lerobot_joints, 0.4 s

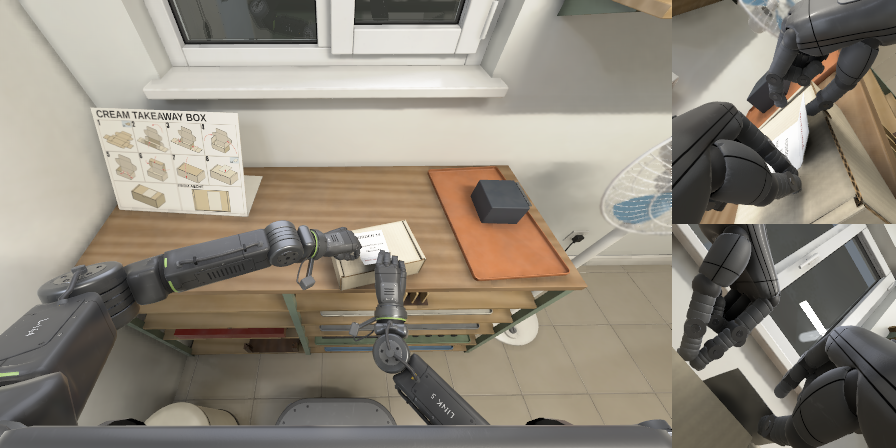R joints -13 20 -39 109 -102 -48 95, 443 -111 870, 89 -16 -43, 44 11 89, 9, tips 12 24 105, 13 55 105, 5 37 62, -8 34 56, -18 33 50. L joints 50 35 -80 104 53 -28 -2, 459 -40 853, 18 -30 -94, -31 89 -34, 0, tips 13 -39 104, 13 -48 107, 5 -37 62, -8 -34 55, -18 -32 50. Torso joints 740. Base. Head 0 52. Camera 126 1 1404, 62 0 -78, 0 -100 0
{"right_j1.pos": -13.2, "right_j2.pos": 20.1, "right_j3.pos": -38.8, "right_j4.pos": 109.5, "right_j5.pos": -101.9, "right_j6.pos": -47.6, "right_j7.pos": 95.5, "right_grip.pos": 11, "right_thumb_x.pos": 12.5, "right_thumb_y.pos": 24.3, "right_thumb_z.pos": 105.0, "right_index_x.pos": 12.9, "right_index_y.pos": 54.9, "right_index_z.pos": 105.0, "right_middle_x.pos": 5.3, "right_middle_y.pos": 36.5, "right_middle_z.pos": 61.9, "right_ring_x.pos": -8.0, "right_ring_y.pos": 33.9, "right_ring_z.pos": 55.6, "right_little_x.pos": -17.9, "right_little_y.pos": 32.9, "right_little_z.pos": 50.4, "left_j1.pos": 49.9, "left_j2.pos": 34.5, "left_j3.pos": -79.9, "left_j4.pos": 103.7, "left_j5.pos": 53.4, "left_j6.pos": -27.5, "left_j7.pos": -2.4, "left_grip.pos": 0, "left_thumb_x.pos": 12.6, "left_thumb_y.pos": -39.0, "left_thumb_z.pos": 104.1, "left_index_x.pos": 13.4, "left_index_y.pos": -48.2, "left_index_z.pos": 106.7, "left_middle_x.pos": 4.6, "left_middle_y.pos": -36.5, "left_middle_z.pos": 62.4, "left_ring_x.pos": -8.0, "left_ring_y.pos": -33.7, "left_ring_z.pos": 54.9, "left_little_x.pos": -17.9, "left_little_y.pos": -32.3, "left_little_z.pos": 49.5, "t1.pos": 740.0, "forward.pos": 0.0, "left.pos": 0.0, "turn_left.pos": 0.0, "pan.pos": -0.1, "tilt.pos": 51.5}

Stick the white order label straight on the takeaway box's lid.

{"right_j1.pos": -14.5, "right_j2.pos": 15.5, "right_j3.pos": -35.2, "right_j4.pos": 112.5, "right_j5.pos": -91.5, "right_j6.pos": -41.6, "right_j7.pos": 80.8, "right_grip.pos": 11, "right_thumb_x.pos": 12.4, "right_thumb_y.pos": 24.2, "right_thumb_z.pos": 104.1, "right_index_x.pos": 12.8, "right_index_y.pos": 54.8, "right_index_z.pos": 104.9, "right_middle_x.pos": 5.2, "right_middle_y.pos": 36.6, "right_middle_z.pos": 61.3, "right_ring_x.pos": -8.1, "right_ring_y.pos": 33.8, "right_ring_z.pos": 55.6, "right_little_x.pos": -17.8, "right_little_y.pos": 32.9, "right_little_z.pos": 50.4, "left_j1.pos": 49.8, "left_j2.pos": 34.1, "left_j3.pos": -80.1, "left_j4.pos": 103.0, "left_j5.pos": 53.5, "left_j6.pos": -27.3, "left_j7.pos": -2.6, "left_grip.pos": 0, "left_thumb_x.pos": 13.7, "left_thumb_y.pos": -49.0, "left_thumb_z.pos": 99.9, "left_index_x.pos": 15.9, "left_index_y.pos": -32.6, "left_index_z.pos": 100.4, "left_middle_x.pos": 5.2, "left_middle_y.pos": -36.5, "left_middle_z.pos": 59.9, "left_ring_x.pos": -8.0, "left_ring_y.pos": -33.7, "left_ring_z.pos": 51.9, "left_little_x.pos": -17.4, "left_little_y.pos": -32.8, "left_little_z.pos": 48.0, "t1.pos": 739.0, "forward.pos": 0.1, "left.pos": -0.1, "turn_left.pos": 0.0, "pan.pos": -0.1, "tilt.pos": 51.5}
